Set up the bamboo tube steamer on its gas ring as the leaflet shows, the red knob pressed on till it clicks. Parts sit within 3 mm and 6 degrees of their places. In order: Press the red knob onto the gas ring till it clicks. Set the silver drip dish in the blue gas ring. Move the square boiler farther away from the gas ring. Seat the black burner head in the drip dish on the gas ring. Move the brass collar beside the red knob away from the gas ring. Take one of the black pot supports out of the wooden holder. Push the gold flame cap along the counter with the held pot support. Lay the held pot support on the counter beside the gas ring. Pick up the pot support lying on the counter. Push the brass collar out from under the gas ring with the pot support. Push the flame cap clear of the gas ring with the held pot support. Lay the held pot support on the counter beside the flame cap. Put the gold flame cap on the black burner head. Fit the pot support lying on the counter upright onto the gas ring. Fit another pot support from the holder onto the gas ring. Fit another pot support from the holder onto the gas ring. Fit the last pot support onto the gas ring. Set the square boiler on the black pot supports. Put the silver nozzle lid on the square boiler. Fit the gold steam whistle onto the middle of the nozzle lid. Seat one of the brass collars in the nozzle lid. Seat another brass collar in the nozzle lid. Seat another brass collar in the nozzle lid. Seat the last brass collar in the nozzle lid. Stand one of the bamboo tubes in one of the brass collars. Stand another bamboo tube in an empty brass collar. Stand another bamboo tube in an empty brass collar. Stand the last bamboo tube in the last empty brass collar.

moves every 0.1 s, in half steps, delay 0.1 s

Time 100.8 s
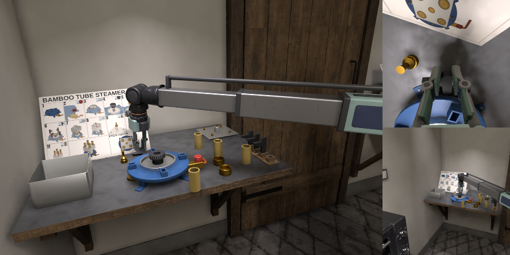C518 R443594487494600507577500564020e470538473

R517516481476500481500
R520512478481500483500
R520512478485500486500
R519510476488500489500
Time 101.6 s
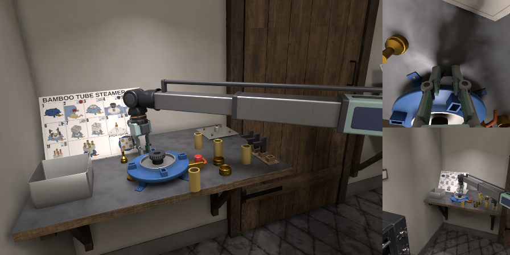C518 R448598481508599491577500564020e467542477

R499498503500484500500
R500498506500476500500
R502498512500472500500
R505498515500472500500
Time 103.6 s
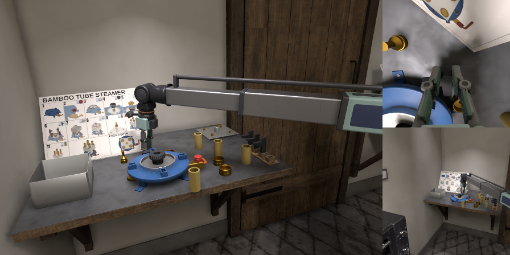C518 R448592492484598509550500587020e480537476

R470488519510500516500
R468494517
R475496515501500504500
R486498509
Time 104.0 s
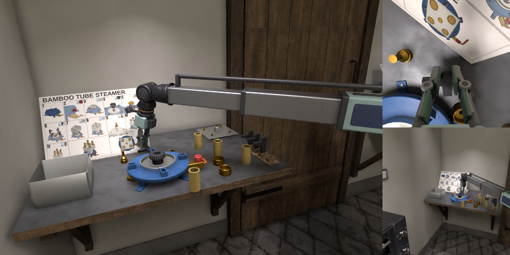C518 R443591495477596513550500587020e478537477

hold
hold
hold
R499482498
R496462495
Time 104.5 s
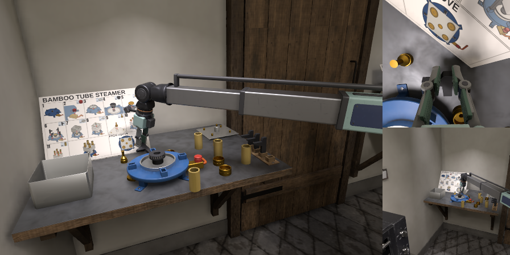C518 R442590495477596513550500587020e478537477

R484436478500498500500
R469426460500494500500
R448432435500492500500
R433446417500490500500
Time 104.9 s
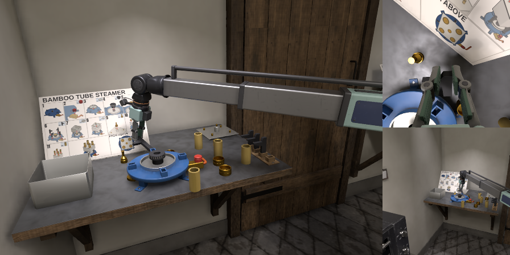C518 R439580491476596513548500588020e476529475

R424468408499488498500
R422484404499488498500
R426510409500488500500
R433536415500488500500
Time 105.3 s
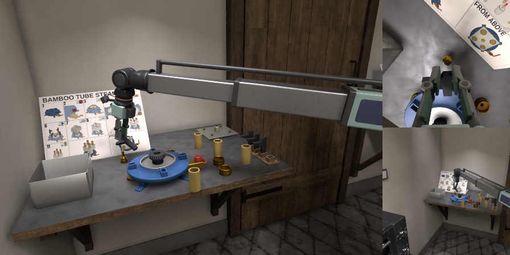C518 R424576473476596511541500591020e461523459

R451558439
R469568460498494501500
R487560481
R493544492
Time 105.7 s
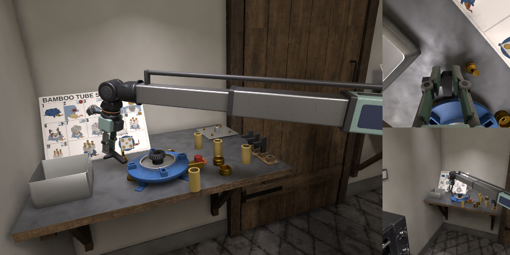C518 R417586465475596510537500593020e455533452

R499524496
hold
hold
hold
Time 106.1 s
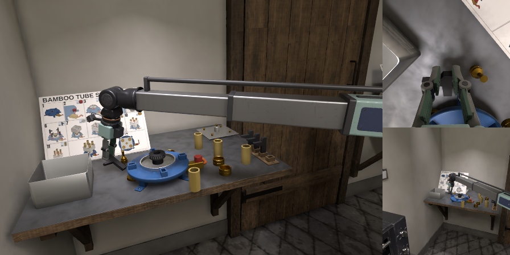C518 R417590464475596510537500593020e455536452

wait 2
R500504500
R504508499
R517508494
R533504486499500498500
R537504485496500489500
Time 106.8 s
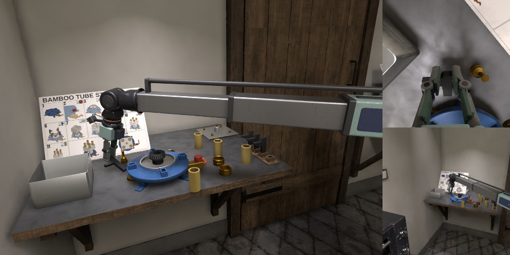C518 R420591463475596510537500593020e458537451

R531510487493500479500
R523518492488500470500
R521520493486500467500
R521520493487500469500
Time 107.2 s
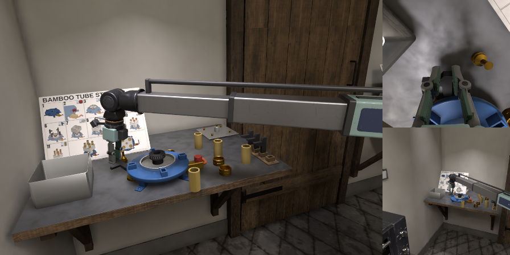C518 R424594462490599504537500593020e454538452

R522516490488500470500
R526514489490500476500
R528512488493500479500
R528510488494500483500
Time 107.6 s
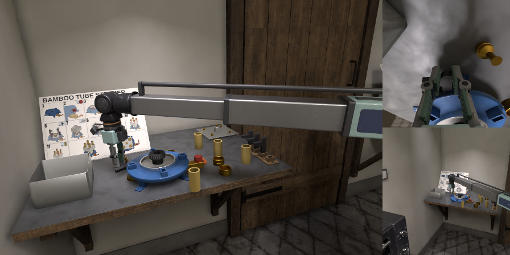C518 R428596460504600498537500593020e450540454

R526508489495500487500
hold
R509502495
R501500491499504498500
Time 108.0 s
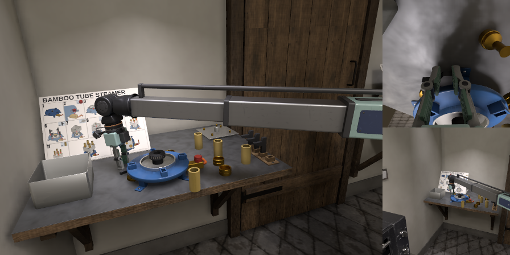C518 R432598458510599496537500593020e450541454

R497500484499508498500
R495500479499512498500
R493500475499514498500
R493498475500516500500
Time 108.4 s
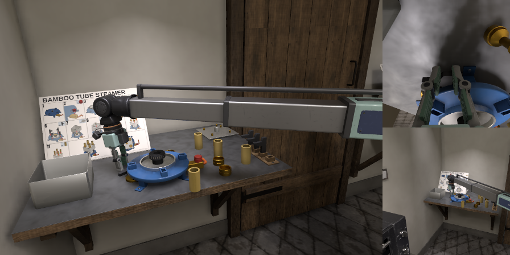C518 R431598455511599495543500590020e449542451

R493498475500518500500
R492498477500520500500
R492498477501520502500
R492498477501520502500
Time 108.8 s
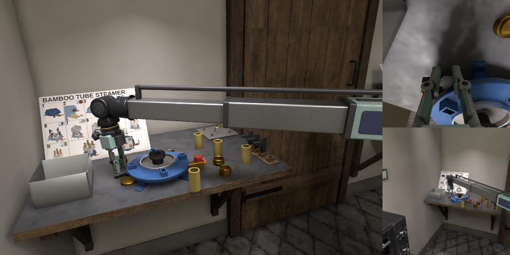C518 R430598451510599494553500585020e448542448

R493496479501520502500
R493496486501518502500
R493496492501514502500
R496498495501508502500
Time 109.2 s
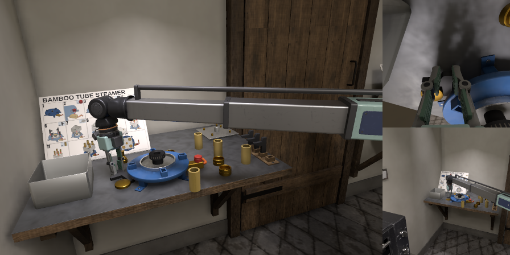C518 R429597448508599494561500579020e448541446

R497498499501504502500
R491494505504502505500
R482488515508500512500
R476482521515500518500
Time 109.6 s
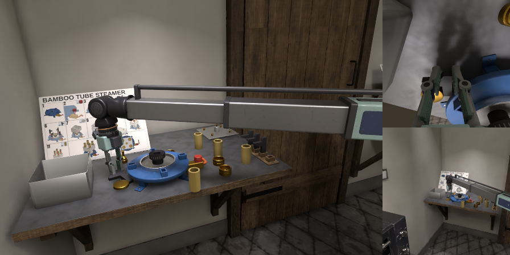C518 R427597449505600496563500578020e449540445

R472478522519500525500
R477474519523500530500
R482474515526500531500
R481476517522500526500
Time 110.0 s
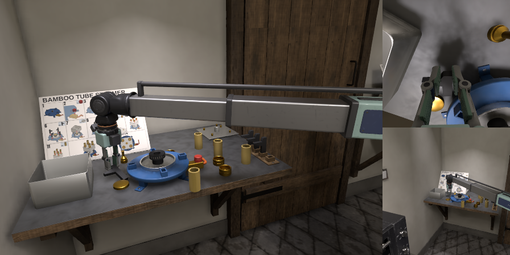C518 R423593452489599509563500578020e454538442

R476482521518500521500
R471490525
R472494522
hold
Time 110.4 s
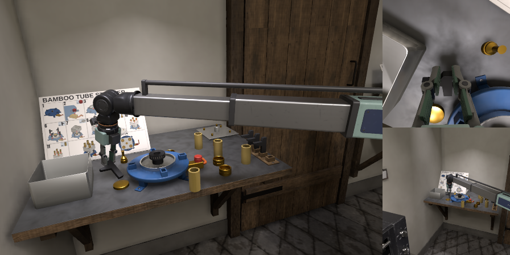C518 R418591456480597516563500578020e454537441

R492498507
hold
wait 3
R500478500
R501456497500498500500
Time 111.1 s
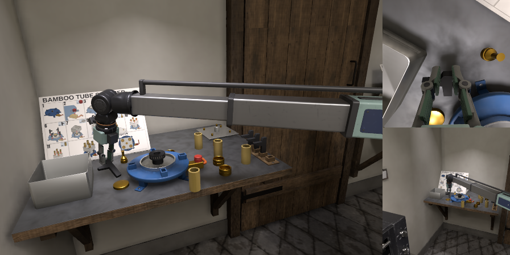C518 R417591457480596517563500578020e453536442

R502436489499488498500
R505434479497474497500
R508442468496464493500
R512452460495458491500
